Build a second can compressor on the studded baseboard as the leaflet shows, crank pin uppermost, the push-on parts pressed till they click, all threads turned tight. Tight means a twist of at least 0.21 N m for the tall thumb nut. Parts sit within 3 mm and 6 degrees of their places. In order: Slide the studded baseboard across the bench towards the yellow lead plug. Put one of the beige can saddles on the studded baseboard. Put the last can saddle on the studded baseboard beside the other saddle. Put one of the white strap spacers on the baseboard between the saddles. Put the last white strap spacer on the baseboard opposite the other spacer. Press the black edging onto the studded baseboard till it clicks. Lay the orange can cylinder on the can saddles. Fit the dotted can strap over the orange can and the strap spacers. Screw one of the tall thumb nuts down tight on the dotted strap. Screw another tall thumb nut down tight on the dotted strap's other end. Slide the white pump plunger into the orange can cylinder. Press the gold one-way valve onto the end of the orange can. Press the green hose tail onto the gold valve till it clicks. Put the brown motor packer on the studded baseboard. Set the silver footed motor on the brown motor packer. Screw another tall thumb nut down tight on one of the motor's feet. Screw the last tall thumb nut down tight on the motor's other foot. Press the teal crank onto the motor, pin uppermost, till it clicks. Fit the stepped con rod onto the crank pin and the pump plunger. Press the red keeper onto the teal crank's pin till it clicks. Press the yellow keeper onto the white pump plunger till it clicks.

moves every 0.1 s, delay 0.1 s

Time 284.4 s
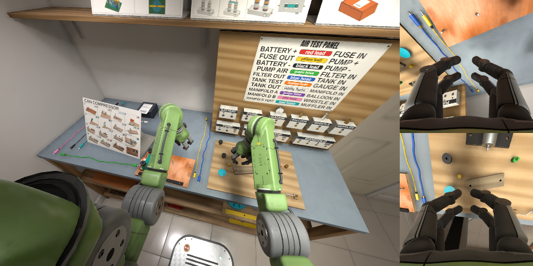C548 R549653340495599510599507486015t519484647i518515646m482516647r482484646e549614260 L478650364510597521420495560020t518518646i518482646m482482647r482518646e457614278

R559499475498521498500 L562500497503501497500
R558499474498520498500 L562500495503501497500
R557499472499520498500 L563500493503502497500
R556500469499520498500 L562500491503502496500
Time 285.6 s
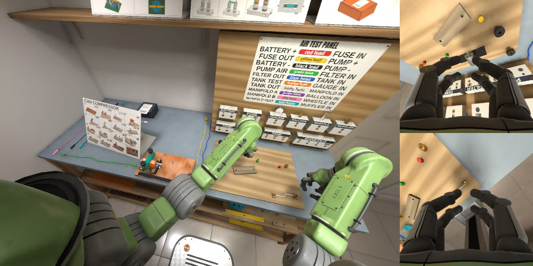C548 R617653301506600508553503415015t519484647i518515646m482516647r482484646e562615245 L557652353523592531423498564020t518518646i518482646m482482647r482518646e486611283

R535500457500518498500 L558503481504502495500
R525500463500514498500 L558504481505502495500
R514500474500509498500 L557504480505503494500
R505500487 L556506480505503494500
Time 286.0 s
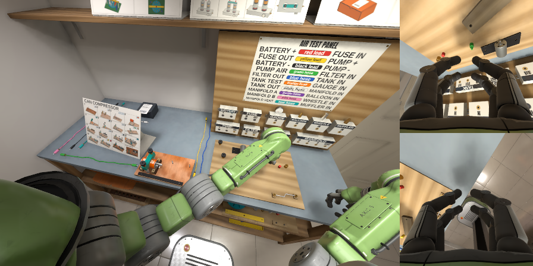C548 R633654284509599507530504405015t519484647i518515646m482516647r482484646e564616241 L582654346529589535425498566020t518518646i518482646m482482647r482518646e499608283

Re506512503 L555510479505503494500e532502494
L553514478506503494500
Re506510504 L540519478505503494500
Re505509503 L518522480504502495500e506502494
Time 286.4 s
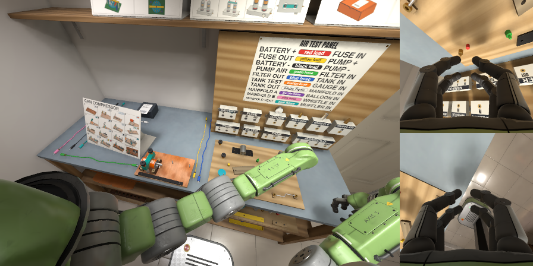C548 R634654281511599506527503404015t519484647i518515646m482516647r482484646e565617240 L607658337537584540428499569020t518518646i518482646m482482647r482518646e513606280

L502520486
L497510494
L497501499501500499500
hold
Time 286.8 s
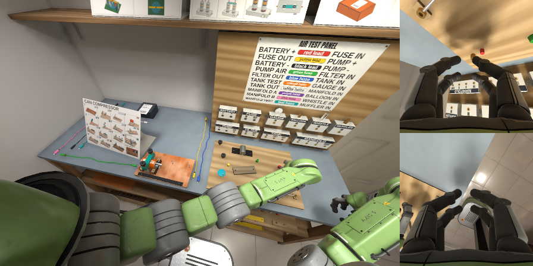C548 R634654282511599506527503404015t519484647i518515646m482516647r482484646e565620241 L612666331541581542429500570020t518518646i518482646m482482647r482518646e514608277

hold
hold
hold
R497499499e501499500 L497499500e499507501
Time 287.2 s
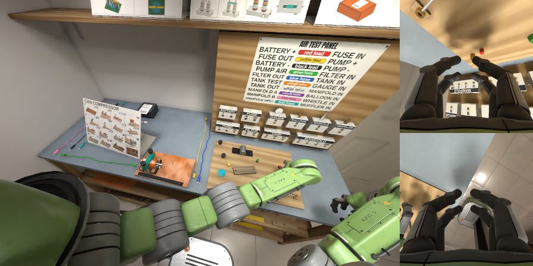C548 R634654281511599506527503404015t519484647i518515646m482516647r482484646e565620241 L612666331541581542429499570020t518518646i518482646m482482647r482518646e514608277

hold
hold
L499498500
hold
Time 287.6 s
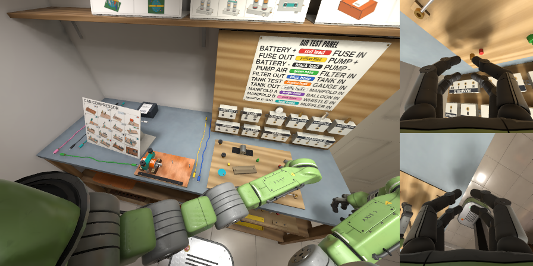C548 R634653282511599506527503404015t519484647i518515646m482516647r482484646e565619241 L611665331541581542429499570020t518518646i518482646m482482647r482518646e514609277

B501500500
B508498500
B521494500
B533490501
